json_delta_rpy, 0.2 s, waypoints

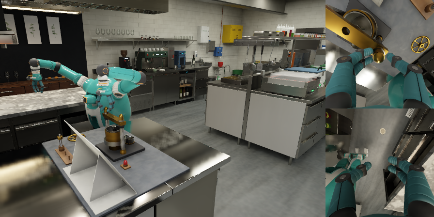R 364 -382 257, -1 -1 -100, 16 -99 0, 37, tips 0 -28 145, 12 26 147, -12 27 147. L 390 488 262, 0 0 -100, 32 -95 0, 31, tips 0 25 146, 12 -23 146, -12 -23 146. Base. Camera 1219 1501 658, -78 -55 -30, -58 82 0

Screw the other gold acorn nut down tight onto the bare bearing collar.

{"right": {"position": {"x": 0.0, "y": -0.2, "z": 0.2}, "thumb": {"thumb_x": 0.0, "thumb_y": -0.3, "thumb_z": -0.1}, "index": {"index_x": 0.0, "index_y": 0.1, "index_z": -0.1}, "middle": {"middle_x": 0.0, "middle_y": -0.1, "middle_z": 0.1}}, "left": {"position": {"x": 0.0, "y": 0.0, "z": -0.1}, "rotation": {"roll": 0.0, "pitch": 0.0, "yaw": -0.1}, "grip": 0.18, "thumb": {"thumb_x": 0.0, "thumb_y": -5.0, "thumb_z": 0.0}, "index": {"index_x": 0.0, "index_y": 4.0, "index_z": 0.0}, "middle": {"middle_x": 0.0, "middle_y": 5.0, "middle_z": 0.0}}}
